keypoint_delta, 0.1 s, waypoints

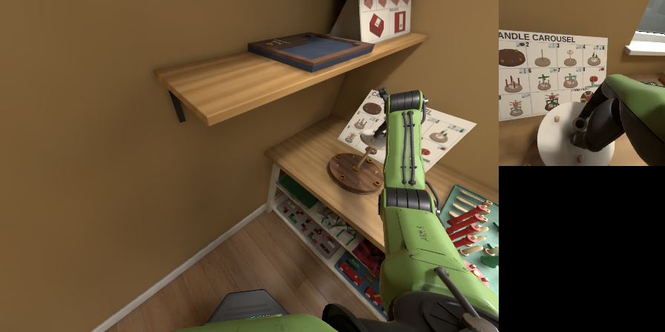R 522 398 537, -4 92 38, 100 0 9, 10, tips 15 29 125, 15 62 126, 6 45 62, -10 43 55. Base. Camera 642, 0 73 68, 100 0 0

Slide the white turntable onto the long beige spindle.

R500511500510500500491499499t501511497i501491497m500499501r500500500 B500500500
